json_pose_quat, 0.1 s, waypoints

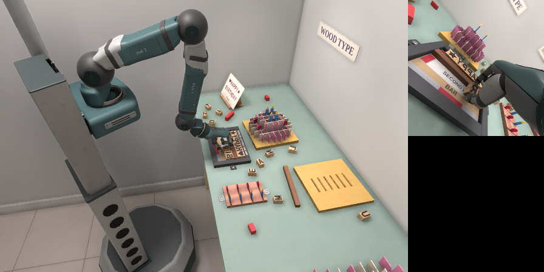R 418 -235 36, 17 -20 -96, 84 -48 25, 15, tips 16 27 124, 16 67 125, 7 45 62. Base. Camera -128 -844 824, 44 61 -66, 79 -62 -5
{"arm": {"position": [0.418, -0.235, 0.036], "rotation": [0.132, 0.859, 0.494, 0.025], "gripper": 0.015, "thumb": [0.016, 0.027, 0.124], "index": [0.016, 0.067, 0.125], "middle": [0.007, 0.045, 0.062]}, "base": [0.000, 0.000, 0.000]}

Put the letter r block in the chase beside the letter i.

{"arm": {"position": [0.417, -0.238, 0.031], "rotation": [0.130, 0.861, 0.490, 0.032], "gripper": 0.000, "thumb": [0.019, 0.045, 0.118], "index": [0.018, 0.050, 0.120]}}
